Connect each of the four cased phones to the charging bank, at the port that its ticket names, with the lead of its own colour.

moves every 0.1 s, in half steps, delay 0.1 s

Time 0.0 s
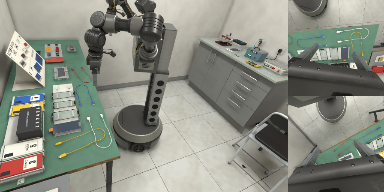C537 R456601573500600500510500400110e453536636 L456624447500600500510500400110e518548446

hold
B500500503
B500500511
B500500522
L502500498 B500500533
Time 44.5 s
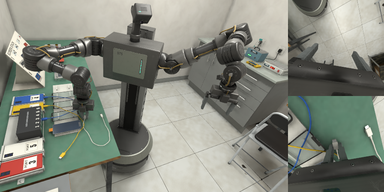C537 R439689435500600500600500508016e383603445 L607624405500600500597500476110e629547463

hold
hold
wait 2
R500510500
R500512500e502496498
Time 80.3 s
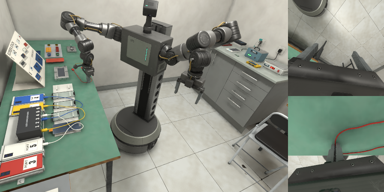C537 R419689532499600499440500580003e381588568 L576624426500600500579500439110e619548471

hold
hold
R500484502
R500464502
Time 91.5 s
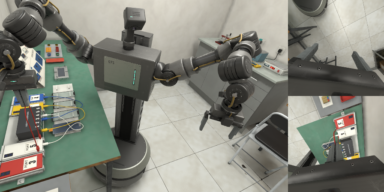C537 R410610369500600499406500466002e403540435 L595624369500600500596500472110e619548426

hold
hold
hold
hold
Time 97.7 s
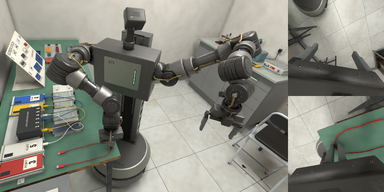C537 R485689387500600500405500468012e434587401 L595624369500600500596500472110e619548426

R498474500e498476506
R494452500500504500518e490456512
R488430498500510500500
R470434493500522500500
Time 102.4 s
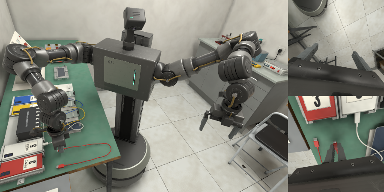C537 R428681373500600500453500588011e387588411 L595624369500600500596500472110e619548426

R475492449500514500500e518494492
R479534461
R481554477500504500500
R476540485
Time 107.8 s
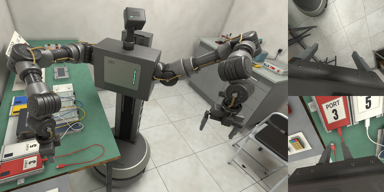C537 R427676358500600499467500594034e394586408 L596624369500600500596500472110e619548426

R532518493500506500500
R520512497500504500500
R510506498
hold
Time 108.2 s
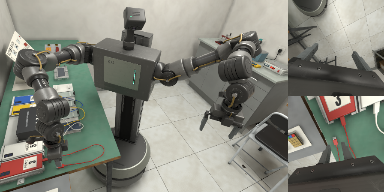C537 R434679357499600500471500596034e401589405 L595624369500600500596500472110e619548426

hold
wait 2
R502510500
R504520500500498500500
R502532498
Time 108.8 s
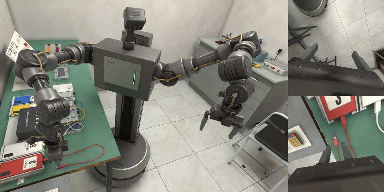C537 R434680357499600500471500596034e401590405 L595624369500600500596500472110e619548426

R500536498500496500500
R500534500
R502526500
R500518500
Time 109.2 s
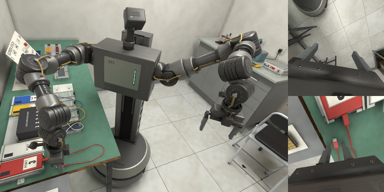C537 R434687357499600500469500595034e402594404 L595624369500600500596500472110e619548426

R500512500
hold
R500502498500500500466
hold
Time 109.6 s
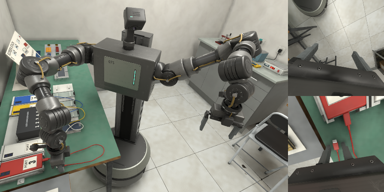C537 R434689357499600500469500595034e402596403 L596624369500600500596500472110e619548426

hold
hold
R500500502
R500488502
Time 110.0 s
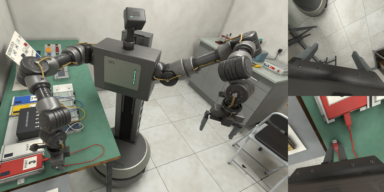C537 R434689356499600500469500595015e402596403 L596624369500600500596500472110e619548426

R498470502e498472506
R496442508
R491426520 L500498502
R475430545500498500500
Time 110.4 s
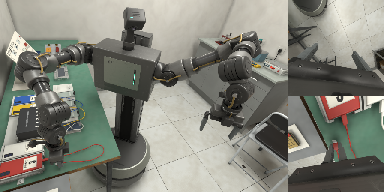C537 R434681357499600500469500595015e401591404 L596624368500600500596500472110e619548426

R458446571
R446470589502496500500
R443486595502496498500
R441494598502494500500e410484558
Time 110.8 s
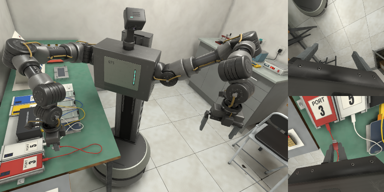C537 R426672372499600499466500594015e388583412 L595624369500600500596500472110e619548426

R439496600e414486562
R439498602502496500500e418490566
R439500602502496500500
R439502600502494500500
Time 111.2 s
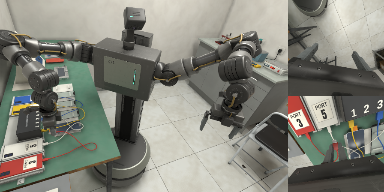C537 R414671391499600499464501593015e371580425 L596624369500600500596500472110e619548426

R439504598502494500500
R442512590
R448522577502496500500
R463536547
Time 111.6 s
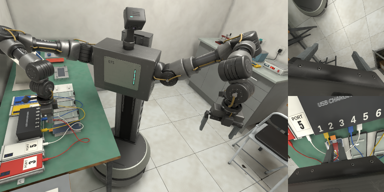C537 R402673410499600499461500592015e356581440 L595624369500600500596500472110e619548426

R476544515
R484536498
R490520494
R494508498
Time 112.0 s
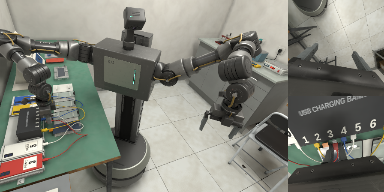C537 R398680414499600500460499591015e351588444 L595624368500600500596500472110e619548426

hold
hold
hold
hold
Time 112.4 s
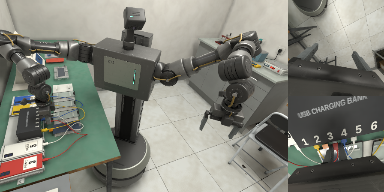C537 R397681414499600500460500592015e351589445 L595624369500600500596500472110e619548426

R500500498
R498500496e502492500
R496500496
R492498496
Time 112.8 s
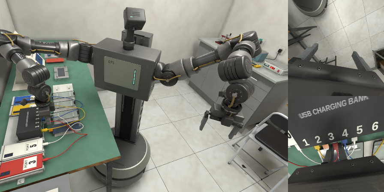C537 R397681413499600500460500592015e351588444 L595624369500600500596500472110e619548426

R490498496
R490500496
R490502496
R490502496
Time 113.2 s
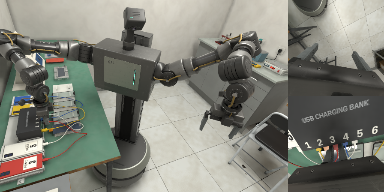C537 R395681412499600500460500591015e351588445 L595624369500600500596500472110e619548426

R488502494
R486502492
R484502492
R482502490
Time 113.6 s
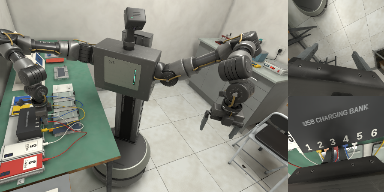C537 R394681412500600501460499591015e350588446 L596624369500600500596500472110e619548426

R482502490
R484502490
R480502487
R496502498500500500500
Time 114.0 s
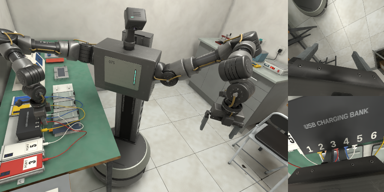C537 R393681412501600501459499591015e349589447 L596624369500600500596500472110e619548426

R496502496498500502500
hold
hold
R496502496
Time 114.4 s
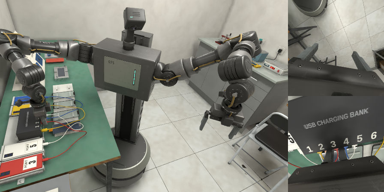C537 R393681412501600501459499591015e349589447 L596624369500600500596500472110e619548426

hold
R498502498500500500500
hold
hold
hold
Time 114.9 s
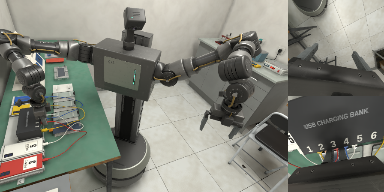C537 R393681412501600501459499591015e349589447 L596624369500600500596500472110e619548426

hold
R500500500
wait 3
R500500500500500500514
R500500500500500500503
R500496498
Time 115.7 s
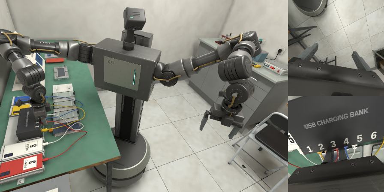C537 R393681412501600501459499591015e350589447 L595624369500600500596500472110e619548426

R498484498498500502500
R500468502
R512446504e510452508
R526434513498500502540e520432507
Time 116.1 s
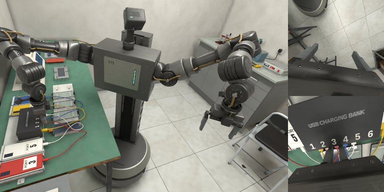C537 R393676412500600500459500591018e350587448 L595624369500600500596500472110e619548426

R542422519500500502540e526426505
R549420523500500500540e526432507
R549426523502500500540
R543438521502500500540
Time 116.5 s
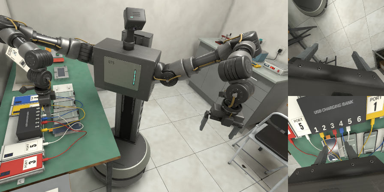C537 R401661415499600499459500591058e354573449 L596624369500600500596500472110e619548426

R534452517502500498540
R526464511500500498531
R516476506
R510484504
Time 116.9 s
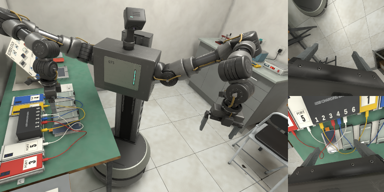C537 R408652418499600499459500591110e358565450 L595624369500600500596500472110e619548426

hold
hold
hold
hold
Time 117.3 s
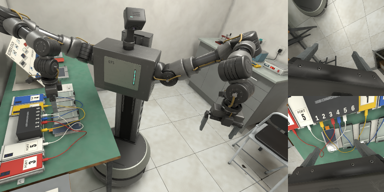C537 R409650418499600499459500591110e359563450 L595624369500600500596500472110e619548426

hold
hold
hold
hold
